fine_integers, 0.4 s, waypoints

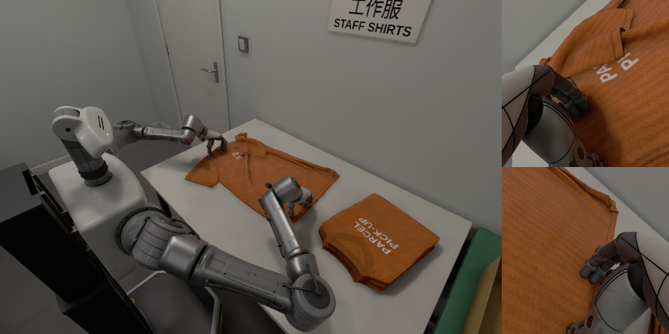R 608 -290 17, 1 0 -100, 100 3 1, 62, tips 12 12 134, 25 90 135, 7 90 135, -12 90 131. L 633 268 17, 1 0 -100, -99 15 -1, 61, tips 12 -12 134, 25 -90 135, 7 -90 134, -12 -90 132. Base. Camera 4 -648 792, 54 56 -63, 71 -70 -2
60803,-28963,1702,21840,22466,91,6193,1219,1163,13405,2518,8982,13538,684,8970,13541,-1164,9034,13145,63327,26800,1693,-20402,23779,-80,6148,1223,-1210,13449,2490,-8974,13539,663,-8983,13449,-1150,-9005,13150,0,0,0

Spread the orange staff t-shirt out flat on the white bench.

61152,-28920,1399,21839,22493,80,5156,1319,1662,13405,2518,8474,13538,669,8467,13538,-1162,8423,13146,63675,26823,1389,-20402,23769,-85,655,1664,-5654,12235,2318,-6309,13121,661,-7476,13300,-1147,-8261,13151,5,-1,1
